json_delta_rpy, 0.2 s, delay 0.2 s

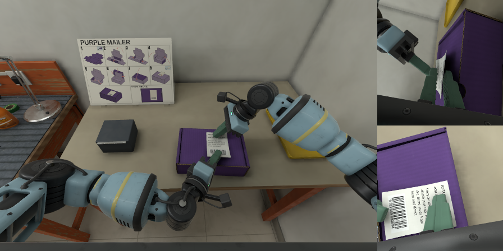R 539 -103 89, 2 51 -86, 100 -4 0, 0. L 445 -93 92, 82 -54 -17, -15 8 -99, 12. Base. Head 0 49. Camera 170 0 553, 66 0 -75, 0 -100 0

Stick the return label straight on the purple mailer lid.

{"left": {"position": {"x": -5.1, "y": 4.1, "z": -0.2}}}
